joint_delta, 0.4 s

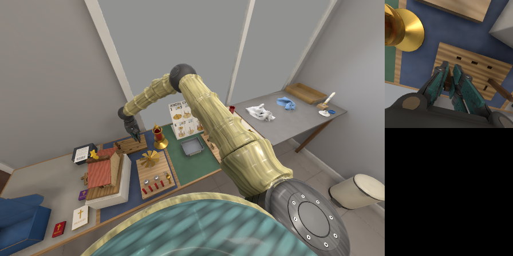R joints 100 8 44 71 -60 -54 -126, 871 5 83, -1 0 -100, 10 100 0, 13. Torso joints 793. Base. Camera 120 -41 825, 60 -35 -72, -50 -86 0

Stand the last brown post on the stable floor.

R496501499499499508499487 B500500500
